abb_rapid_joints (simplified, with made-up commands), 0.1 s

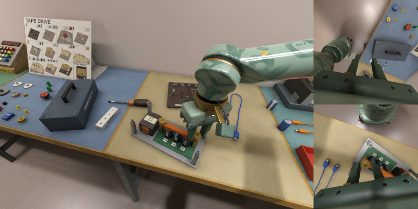R joints 127 34 -109 120 -103 90 -142, 433 -119 921, 0 0 -100, -29 96 0, 32. L joints 154 63 -109 101 -120 145 -108, 439 361 1124, 0 0 -100, 100 0 0, 36. Torso joints 218. Base. Head 0 43. Camera 203 0 1256, 73 0 -68, 0 -100 0
T_ROB_R: MoveAbsJ [126.6,33.8,-109.0,119.9,-102.8,90.4,-142.3], v10, fine, tool0;
T_ROB_R: g_MoveTo 31.9;
T_ROB_L: MoveAbsJ [153.8,63.1,-109.3,101.0,-120.3,144.5,-108.4], v10, fine, tool0;
T_ROB_L: g_MoveTo 35.5;
Set_torso [217.9];
Set_base [0.0,0.0,0.0];
Set_head [0.0,43.1];

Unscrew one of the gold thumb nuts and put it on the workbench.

T_ROB_R: MoveAbsJ [125.2,34.2,-107.6,119.8,-104.1,91.9,-120.1], v60, fine, tool0;
